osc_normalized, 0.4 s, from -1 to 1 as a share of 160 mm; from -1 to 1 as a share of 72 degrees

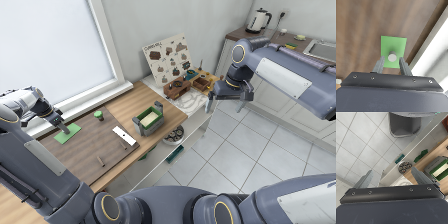R 385 -223 265, 0 0 -100, 0 100 0, 110. L 452 546 66, 0 0 -100, 51 86 0, 42. Base. Camera 50 -1 642, 66 -2 -76, -2 -100 0

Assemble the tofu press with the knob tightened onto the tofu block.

[0.000, 0.000, 0.000, 0.000, 0.000, 0.000, -1.00, -0.001, -0.002, -0.166, 0.000, 0.000, 0.000, 0.24, 0.000, 0.000, 0.000]
